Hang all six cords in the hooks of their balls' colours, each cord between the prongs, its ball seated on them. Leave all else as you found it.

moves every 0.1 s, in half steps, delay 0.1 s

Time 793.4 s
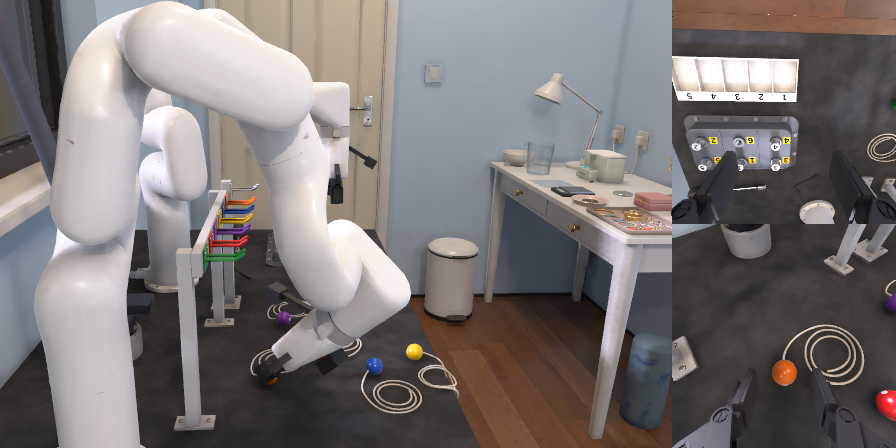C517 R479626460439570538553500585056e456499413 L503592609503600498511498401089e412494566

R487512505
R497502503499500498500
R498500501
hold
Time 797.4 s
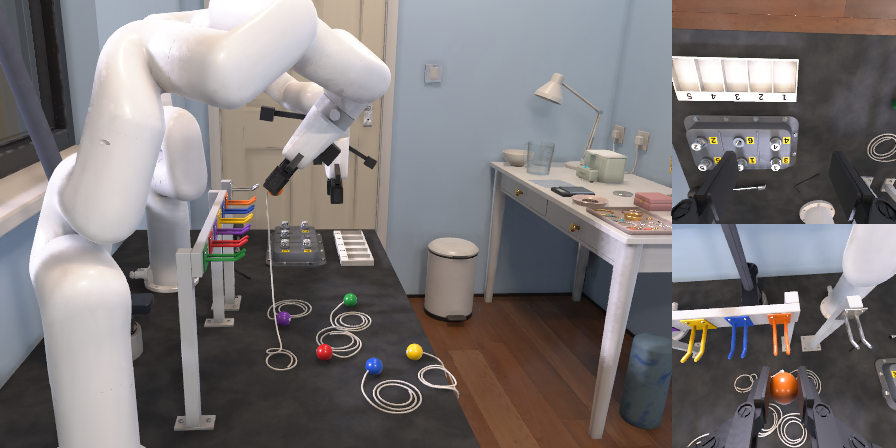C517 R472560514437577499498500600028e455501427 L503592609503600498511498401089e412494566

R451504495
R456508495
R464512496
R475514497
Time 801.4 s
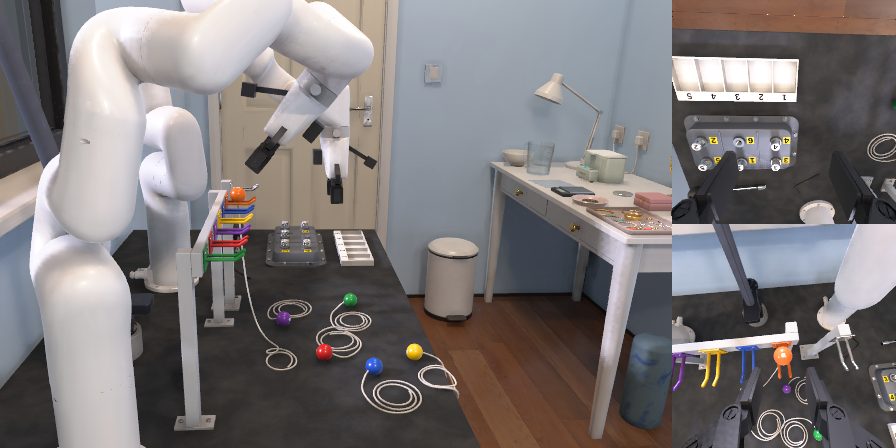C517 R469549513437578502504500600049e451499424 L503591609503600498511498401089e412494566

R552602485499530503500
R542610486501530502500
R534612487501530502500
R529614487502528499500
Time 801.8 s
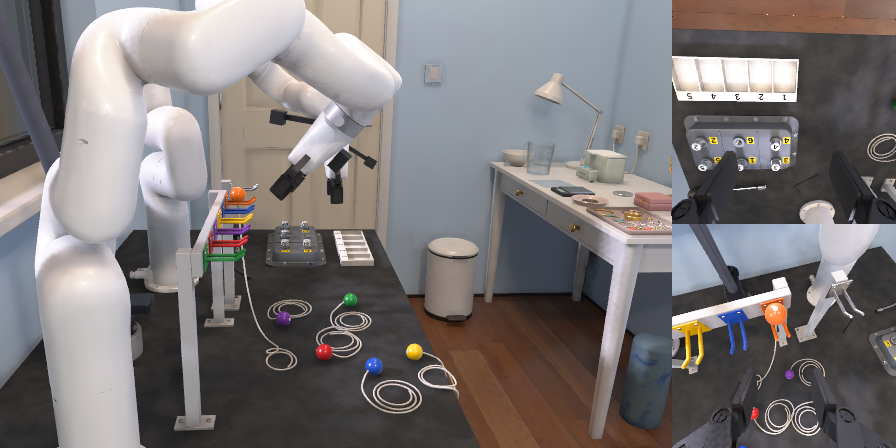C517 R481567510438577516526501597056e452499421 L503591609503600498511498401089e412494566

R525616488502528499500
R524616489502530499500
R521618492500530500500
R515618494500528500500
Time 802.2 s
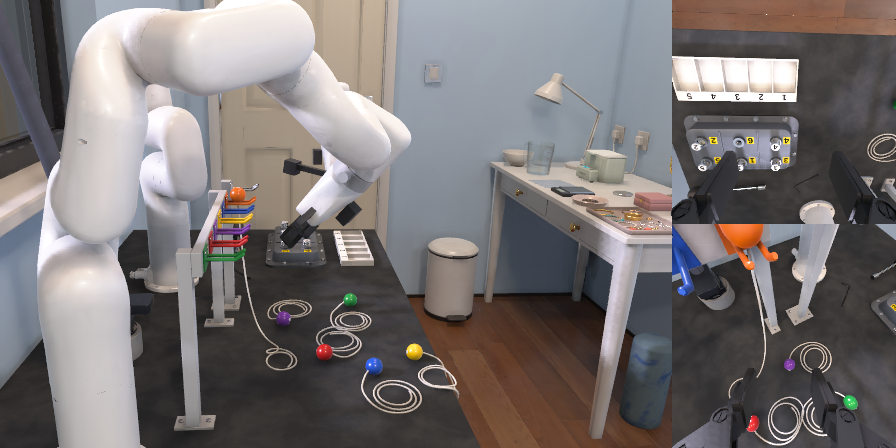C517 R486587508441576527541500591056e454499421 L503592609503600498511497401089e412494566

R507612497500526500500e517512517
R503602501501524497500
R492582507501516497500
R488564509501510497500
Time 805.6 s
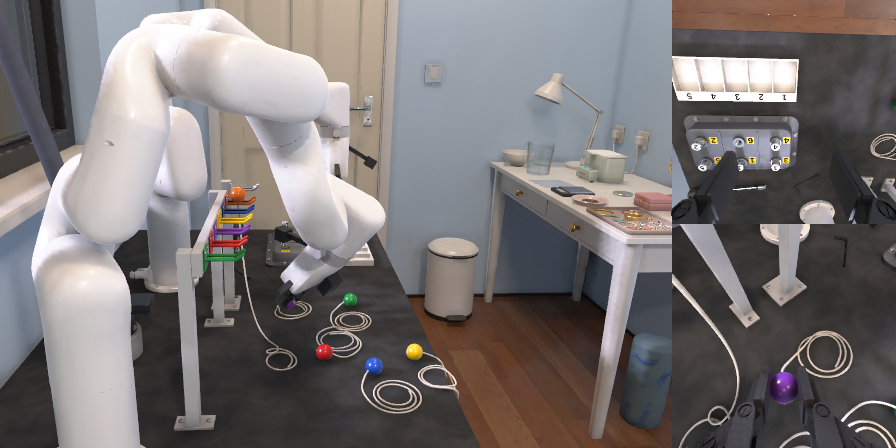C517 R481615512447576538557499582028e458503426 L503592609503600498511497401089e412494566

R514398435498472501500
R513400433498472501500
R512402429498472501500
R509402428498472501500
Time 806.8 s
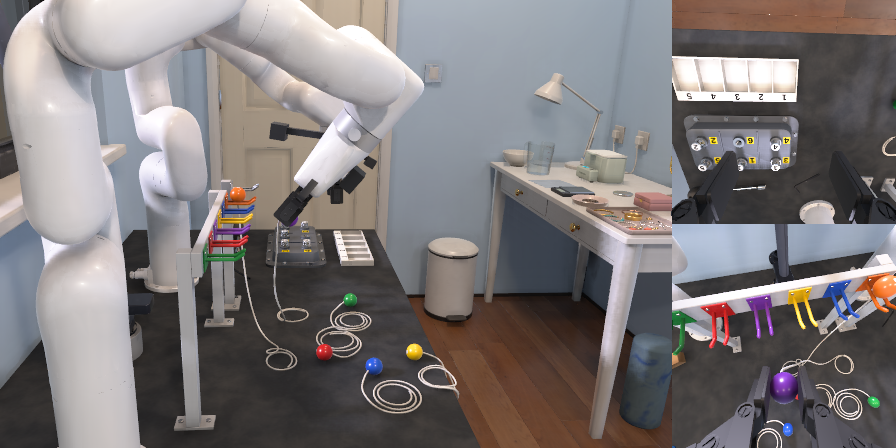C517 R483560471438578507510500599028e435494409 L503592609503600498511497401089e412494566

R488498490
hold
hold
hold
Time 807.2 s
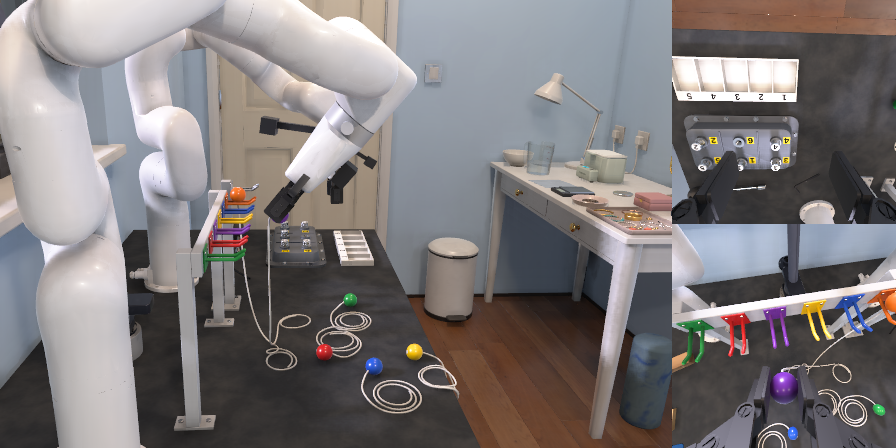C517 R481560468438578505509500600028e434494408 L503592609503600498511497401089e412494566

hold
hold
R489500500
R478500500
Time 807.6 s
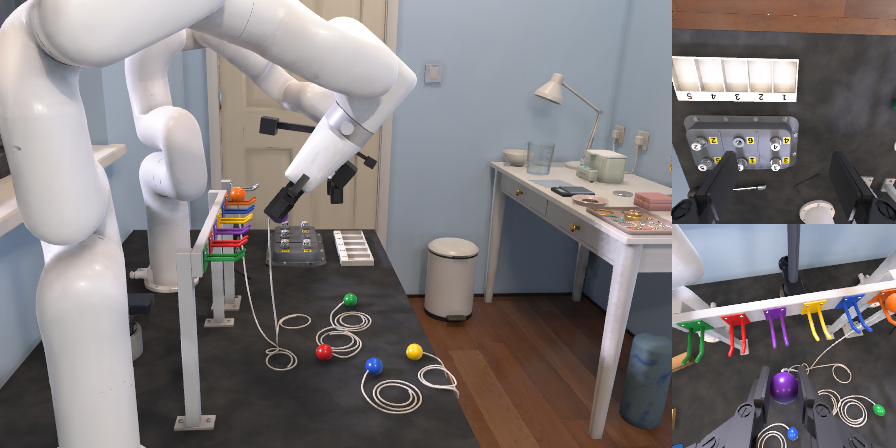C517 R481560469438578505509500600028e434494408 L503592609503600498511498401089e412494566

R465500498
R458502497
R454504496
R456504497
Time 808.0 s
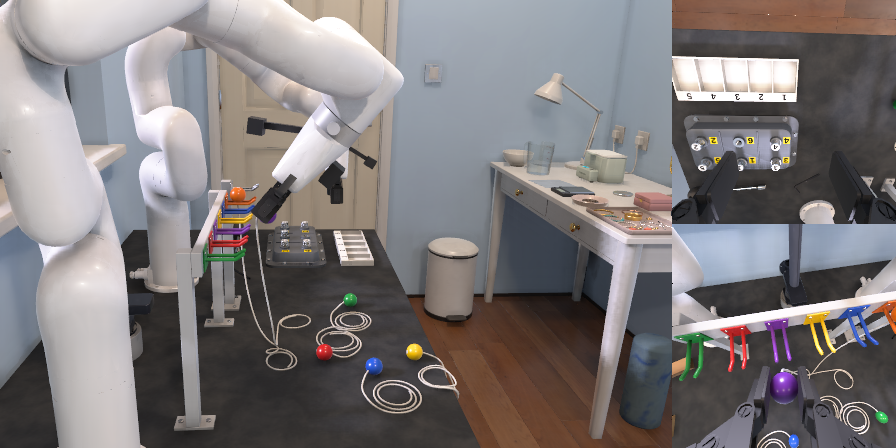C517 R475560468438578505509500600028e429494407 L503592609503600498511497401089e412494566

R461506498
R467508502
R474512504
R484512502
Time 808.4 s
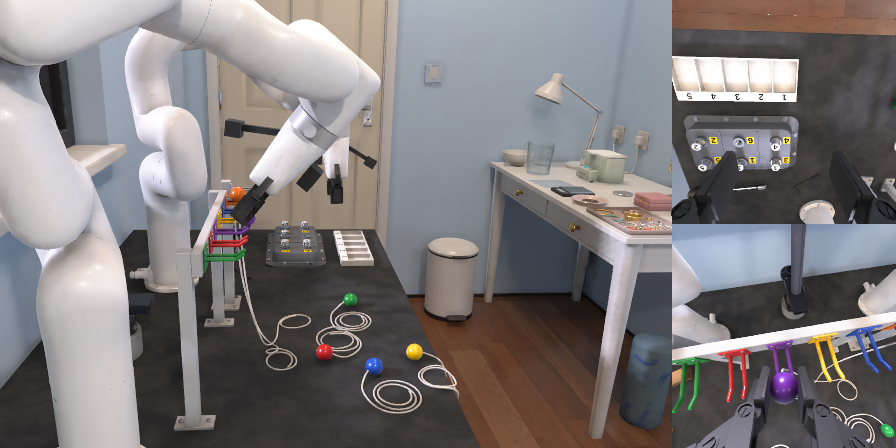C517 R467561468438578505509500600028e422494404 L503592609503600498511497401089e412494566

R491512499
hold
hold
hold
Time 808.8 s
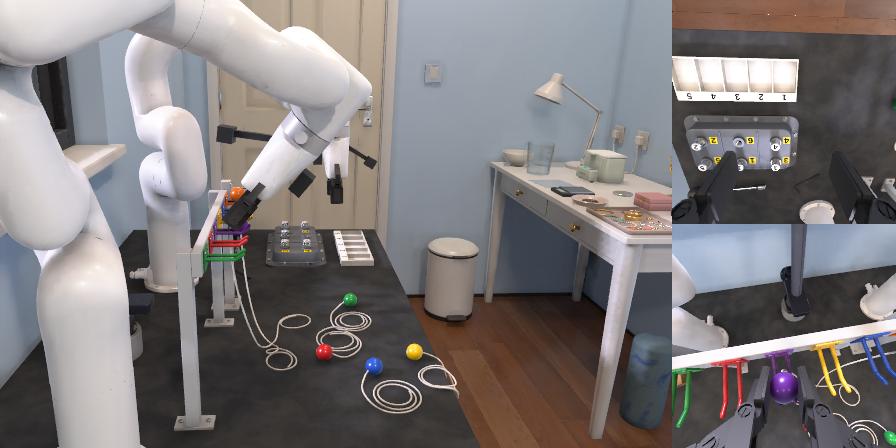C517 R464563468438578505509500600028e421494404 L503592609503600498511498401089e412494566

R502500499500500500510
hold
hold
hold
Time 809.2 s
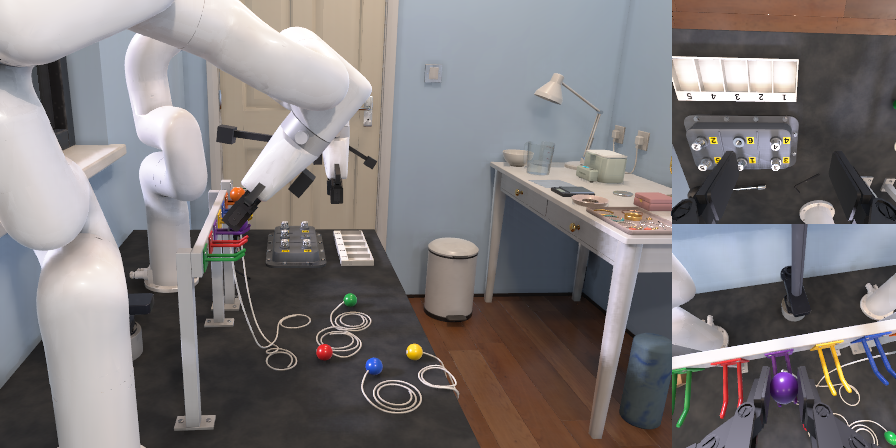C517 R465563468438578505509500600030e421494404 L503591609503600498511498401089e412494566

hold
hold
hold
hold
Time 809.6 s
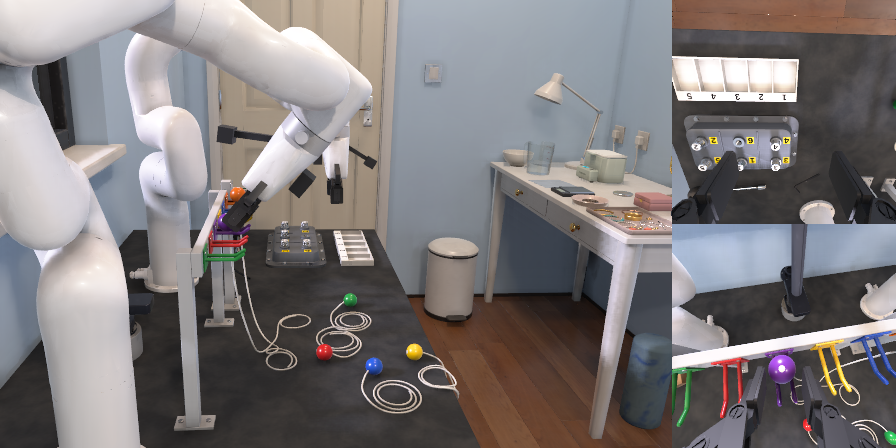C517 R465563468438578505509500600038e421494404 L503591609503600498511498401089e412494566

hold
hold
hold
hold
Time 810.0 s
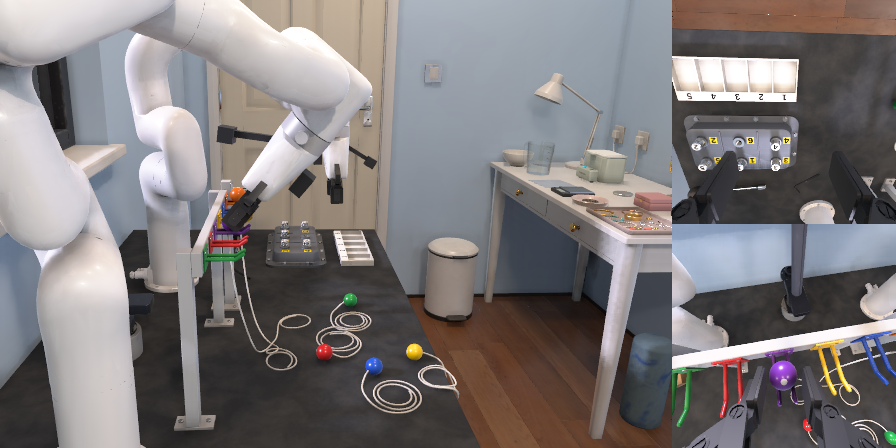C517 R465563468438578505509500600038e421494404 L503592609503600498511498401089e412494566

hold
hold
hold
hold
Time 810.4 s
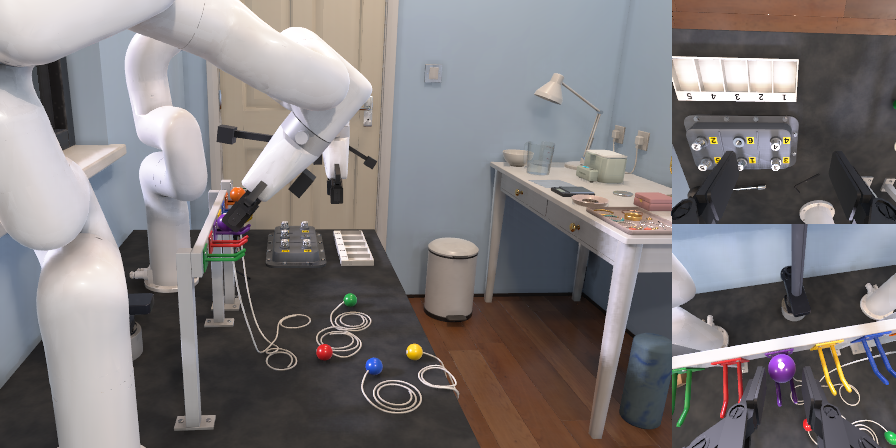C517 R465563468438578505509500600038e421494404 L503592609503600498511498401089e412494566

hold
hold
hold
hold
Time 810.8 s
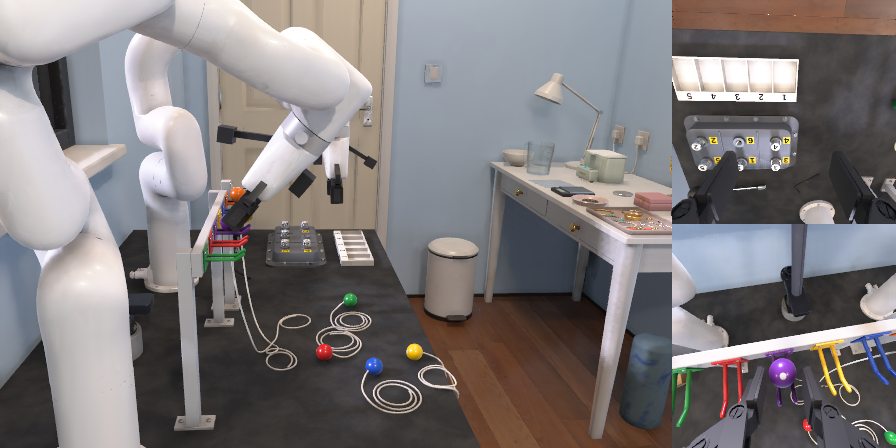C517 R465563468438578505509500600038e421494404 L503592609503600498511498401089e412494566

hold
hold
hold
hold
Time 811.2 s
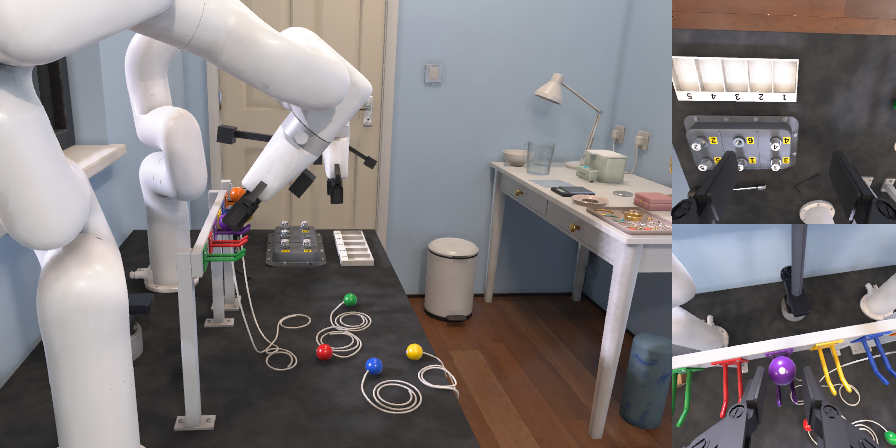C517 R465563468438578505509500600038e421494404 L503592609503600498511498401089e412494566

R501492502
R503480501
R510454503
R522438502500500500518
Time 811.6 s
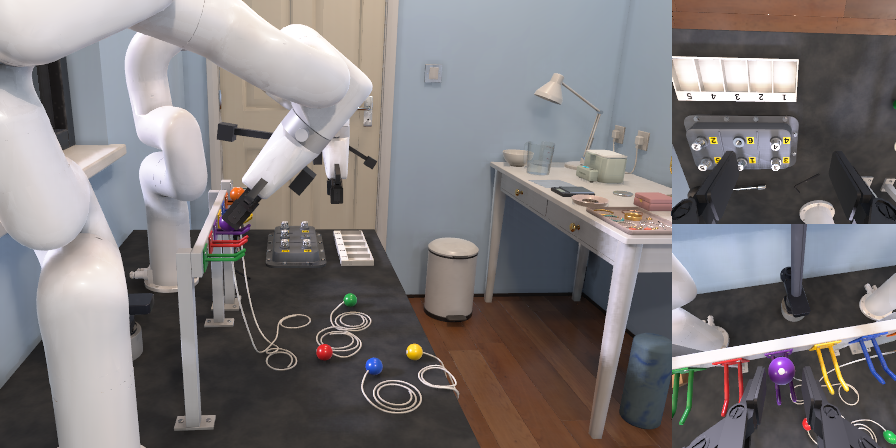C517 R465561468438578505509500600038e421494404 L503592609503600498511498401089e412494566

R551464511
R577514516
R586558519
R582574518501498502500
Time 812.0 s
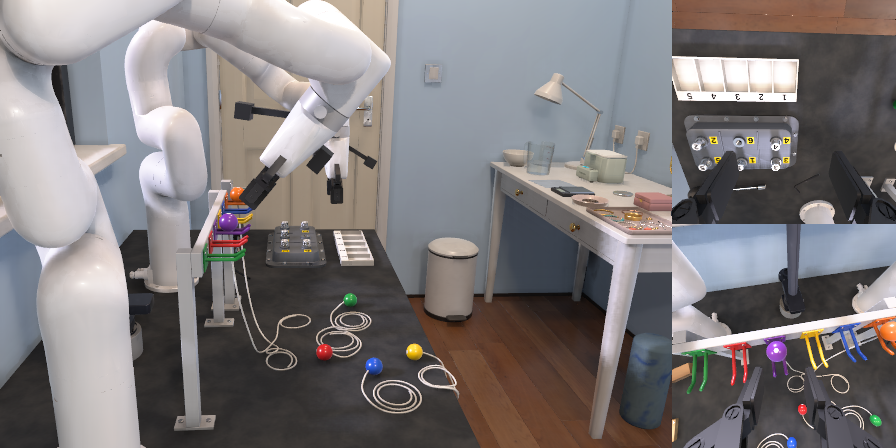C517 R474556470438578505509500600046e429494407 L503591609503600498511498401089e412494566

R574586519
R569590519
R567590520
R565594518
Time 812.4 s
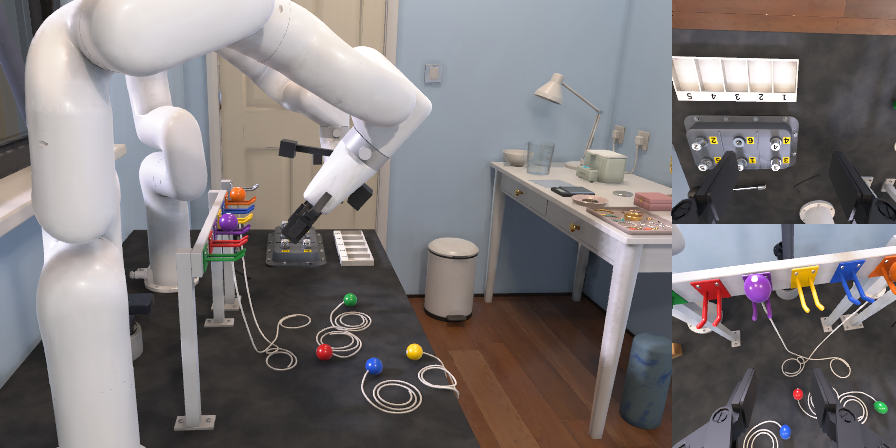C517 R490573474437577505507500600056e449497414 L503591609503600498511498401089e412494566

R565598518
R560596518
R556598517
R550600520500498500500
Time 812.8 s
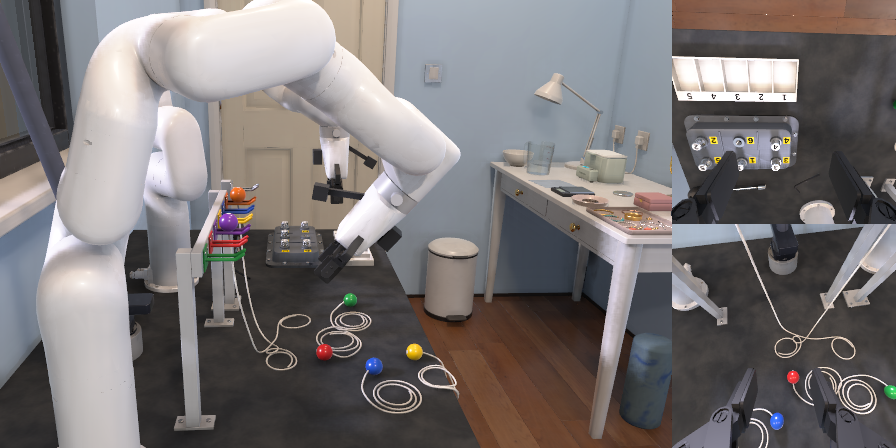C517 R503592478437577505507500600056e464504420 L503591609503600498511498401089e412494566

R541600519
R528592517
R511576513
R497558508e513516517
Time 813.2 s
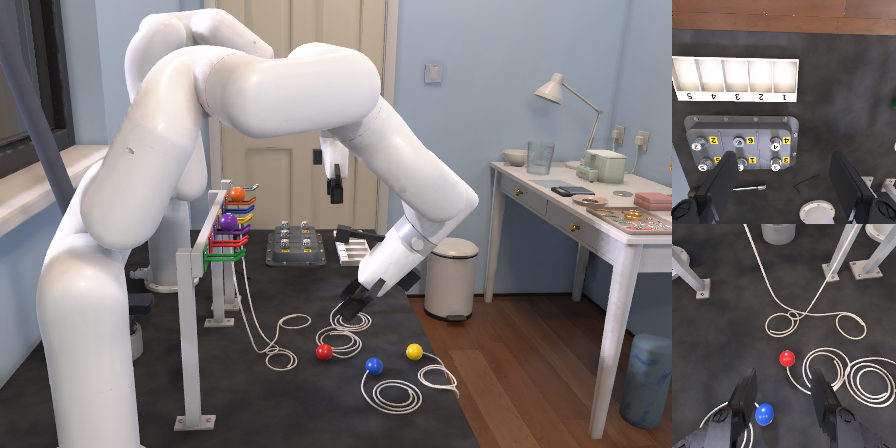C517 R510609481436577504507501600056e473511424 L503591609503600498511498401089e412494566

R493534505
R493518503
R497506499
hold
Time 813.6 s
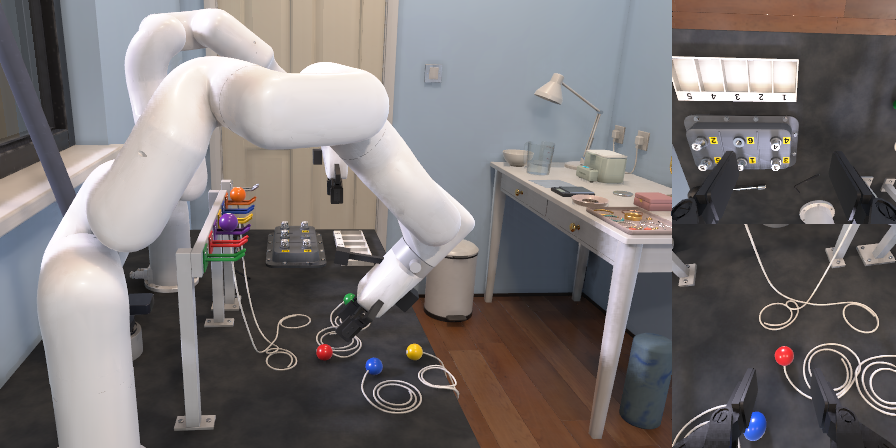C517 R510617482436577504507500600056e475513427 L503591609503600498511498401089e412494566

hold
R500500500
hold
R496506501
R488516502
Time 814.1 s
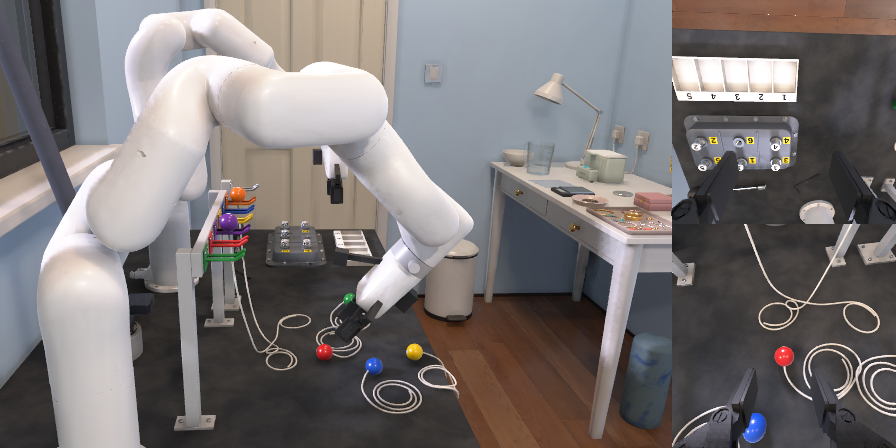C517 R509617482437577504507500600056e475513427 L503592609503600498511498401089e412494566

R475530503
R465542503
R462544501
R467540502
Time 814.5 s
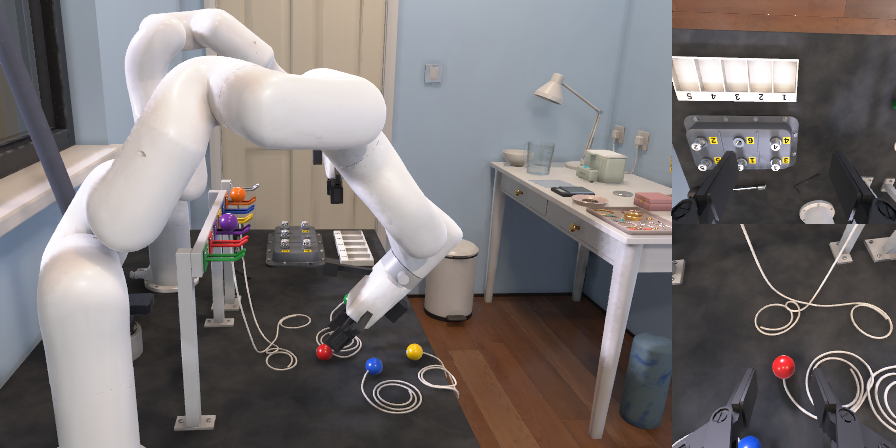C517 R503625482436577504506500600056e475513428 L503592609503600498511498401089e412494566

R477530502502500499466
R485518501
R492508501
hold
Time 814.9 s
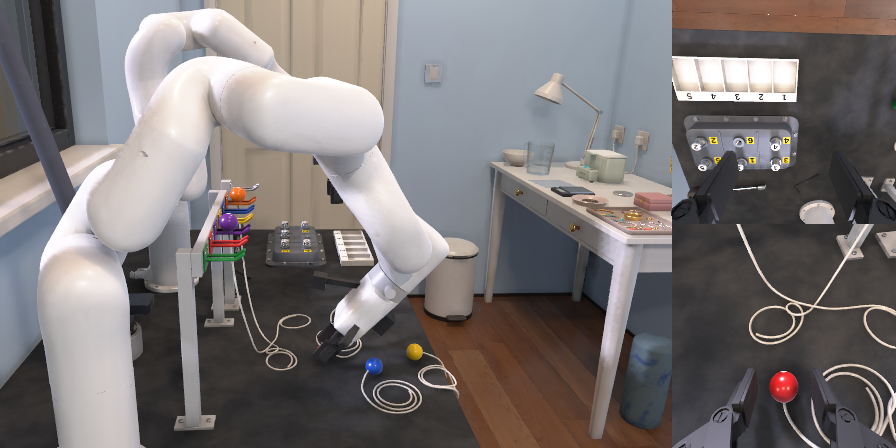C517 R500629482436577504506500600051e475513428 L503592609503600498511498401089e412494566

R500500500
hold
hold
hold
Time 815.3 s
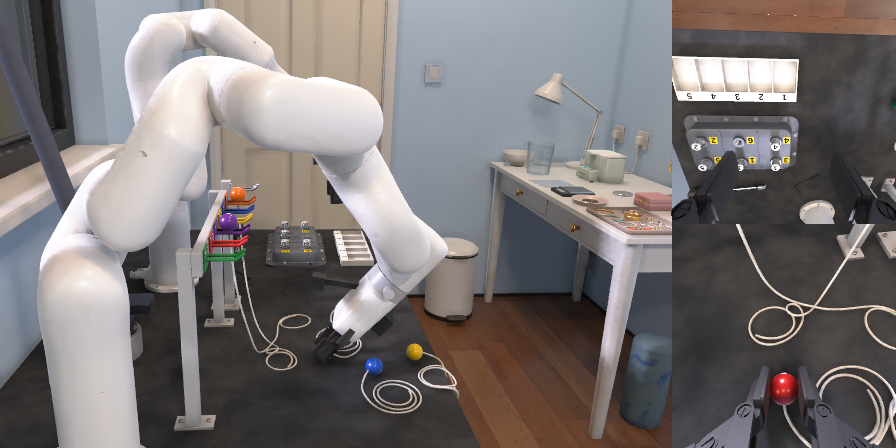C517 R500629482436577504506500600029e475513428 L503592609503600498511498401089e412494566

hold
R503494501
R504482500500500500490
R509454496
R510428492
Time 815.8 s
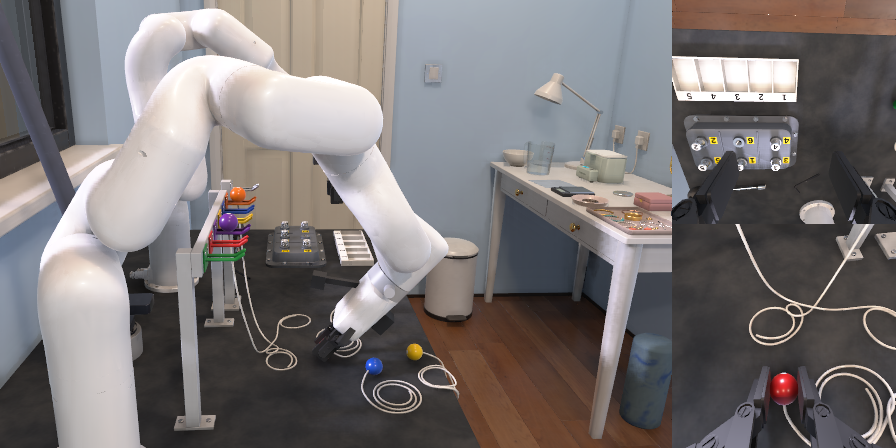C517 R500628483436577504507500600028e474513428 L503592609503600498511498401089e412494566

R506408483499498498500
R494402472498494501500
R484398463498492501500
R478400459499492503500
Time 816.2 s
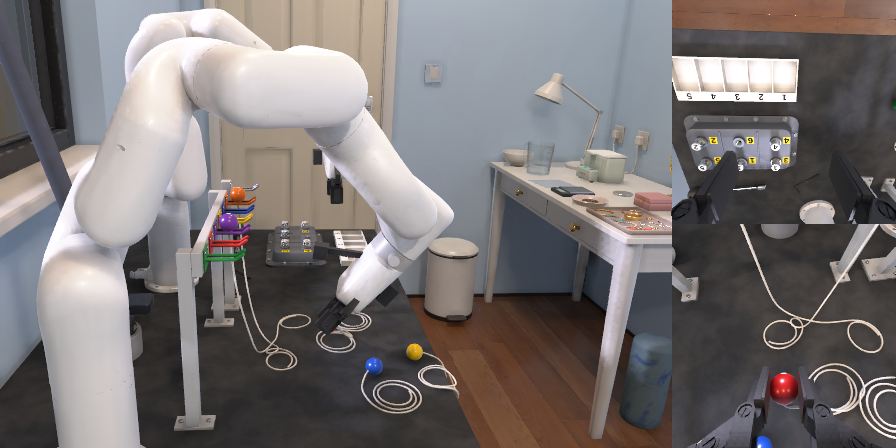C517 R501611479437578504505500600028e467506423 L503592609503600498511497401089e412494566

R476402458501492502500
R472404455501492502500
R470404456498492501500
R470404454498492501500
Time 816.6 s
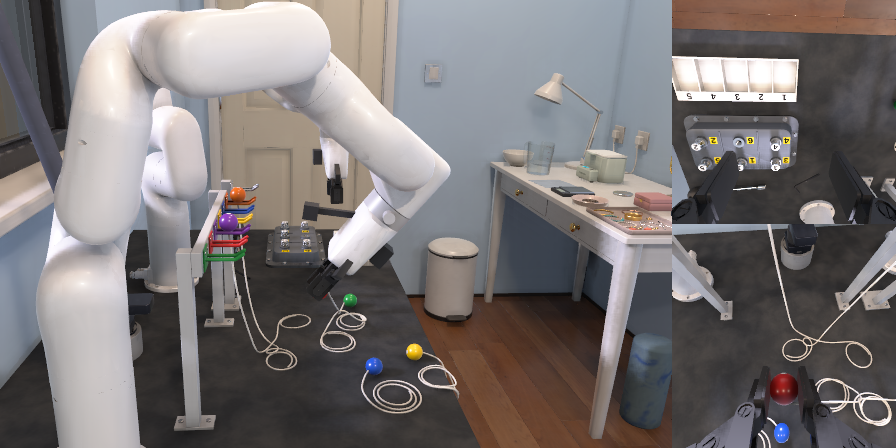C517 R495589470437578500499499600028e452498415 L503592609503600498511497401089e412494566

R468404454499492503500
R467408453499492503500
R468414454499492503500
R465422458498492501500
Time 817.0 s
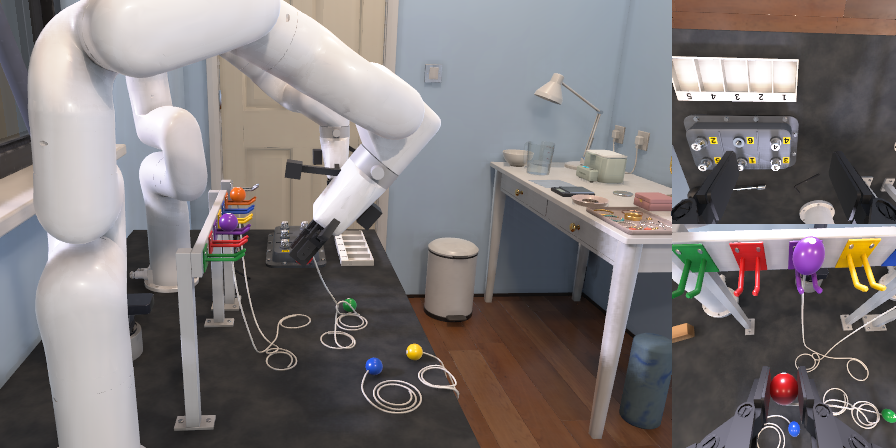C517 R490573462438578497495500600028e443495411 L503592609503600498511497401089e412494566

R466442466
R469460475
R477482485
R487492494501498502500
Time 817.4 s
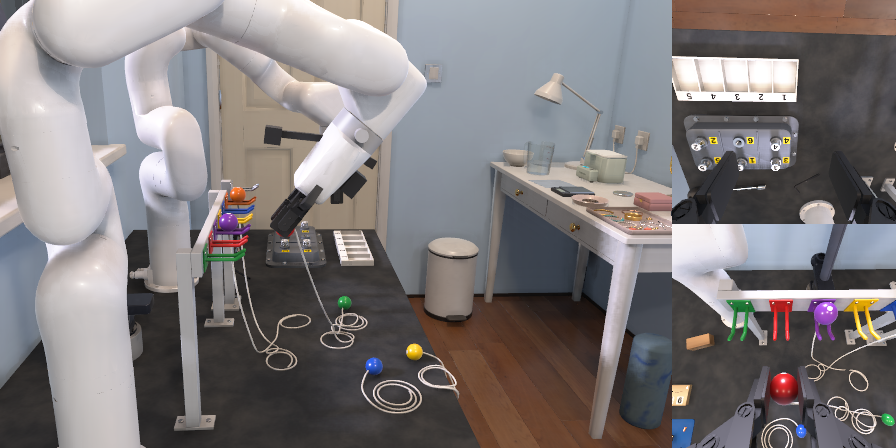C517 R483561455438578495492500600028e434494408 L503592609503600498511497401089e412494566

R495500498
hold
hold
R500500500
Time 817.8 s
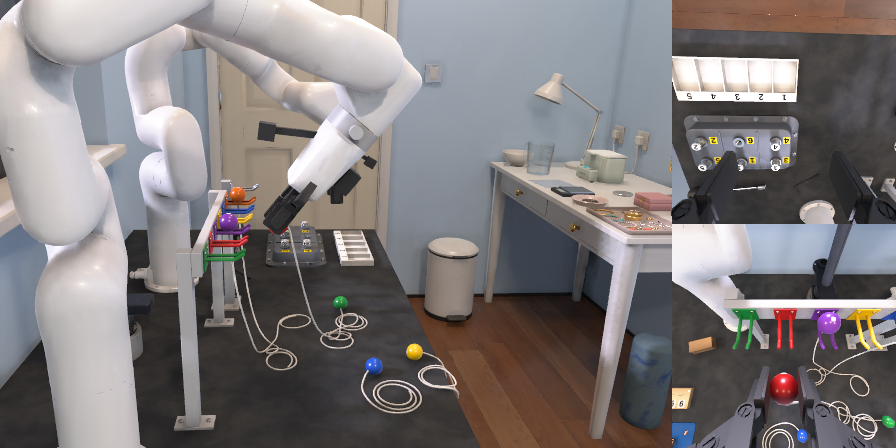C517 R482560454437578494491500600028e432494407 L503592609503600498511498401089e412494566

hold
R491500499
R480502499
R465502498
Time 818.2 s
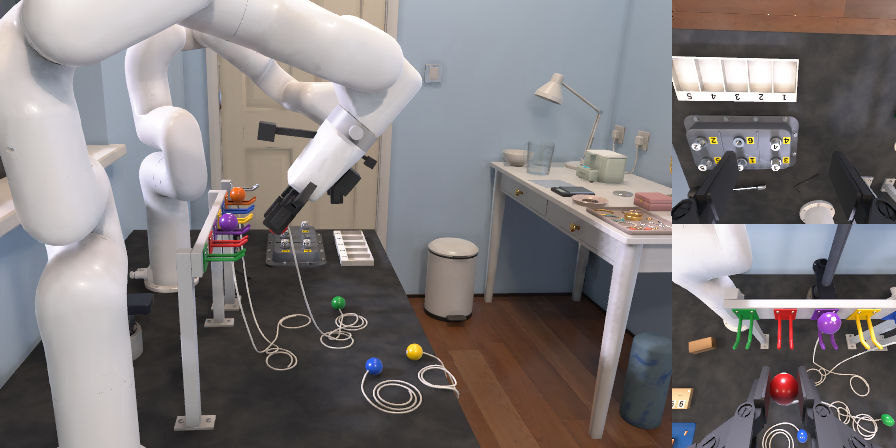C517 R481560454437578494491500600028e431494407 L503592609503600498511498401089e412494566

R454504496
R447504496
R447504496
R452506497
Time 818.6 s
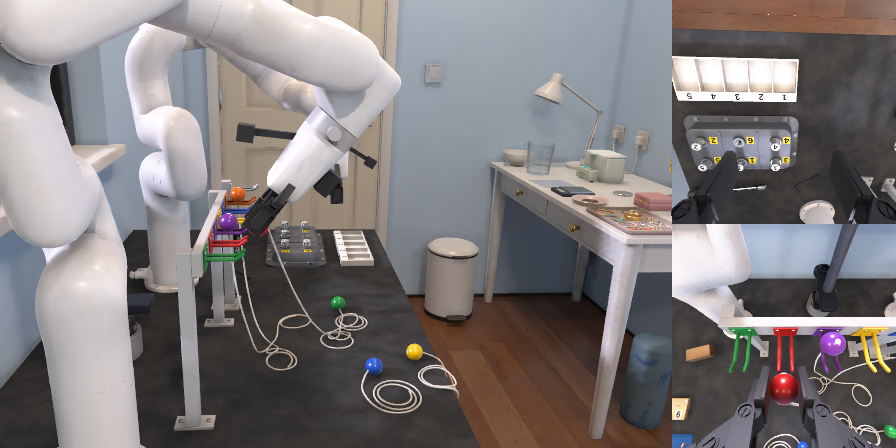C517 R473560453437578494491500600028e424494405 L503592609503600498511497401089e412494566

R458506497
R467510497
R477510500
R485512501
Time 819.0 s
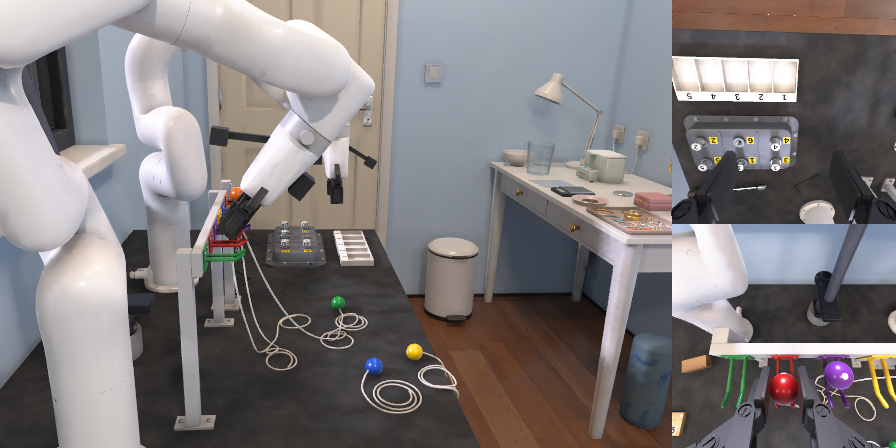C517 R464562453437578494491500600028e417495402 L503592609503600498511497401089e412494566

hold
R497504499
hold
hold
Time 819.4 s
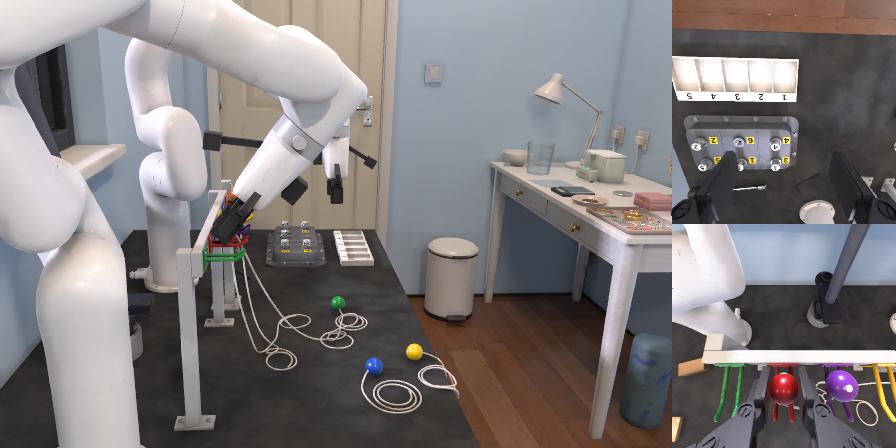C517 R462563453437578494491500600028e416495402 L503592609503600498511498401089e412494566

R500500500
R500500500500500500510
hold
hold
hold
